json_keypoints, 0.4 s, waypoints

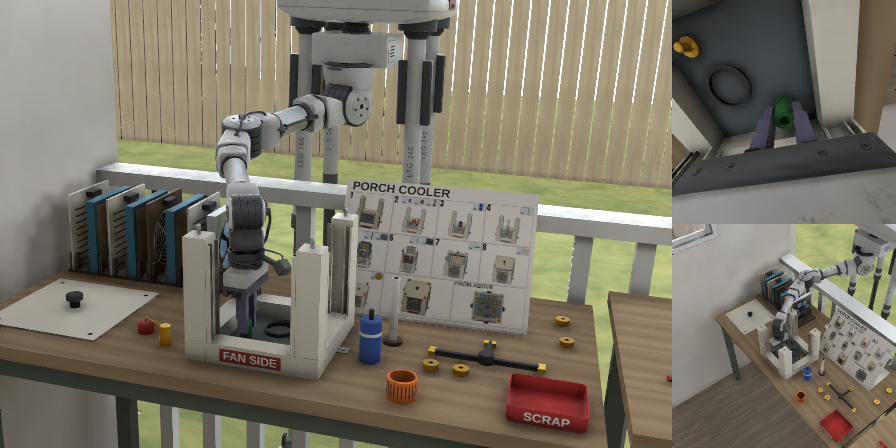R 887 -17 47, 0 0 -100, 100 -3 0, 24. Base. Camera 2147 493 658, -93 -25 -29, -27 96 3
{"arm": {"points": [886.3, -17.6, 167.2, 864.7, -16.4, 47.1, 908.6, -17.7, 47.2]}, "base": [0.0, 0.0, 0.000]}

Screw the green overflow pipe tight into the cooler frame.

{"arm": {"points": [884.6, -19.1, 166.9, 858.6, -32.8, 46.9, 910.3, -4.6, 46.9]}, "base": [-0.1, 0.0, 0.000]}
